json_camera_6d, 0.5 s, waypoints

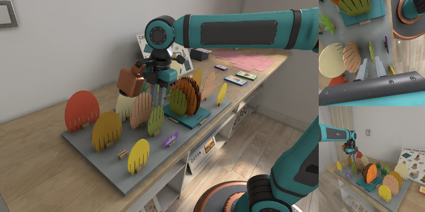R -6 -20 677, -7 84 54, 75 40 -53, 20. Camera 520, 6 -84 -53
{"arm": {"position": [-0.006, -0.020, 0.677], "rotation": [0.655, -0.367, 0.661, 0.753, 0.395, -0.527], "gripper": 0.020}}

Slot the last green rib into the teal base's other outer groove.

{"arm": {"position": [-0.009, 0.007, 0.694], "rotation": [0.655, -0.366, 0.661, 0.752, 0.396, -0.527], "gripper": 0.020}}
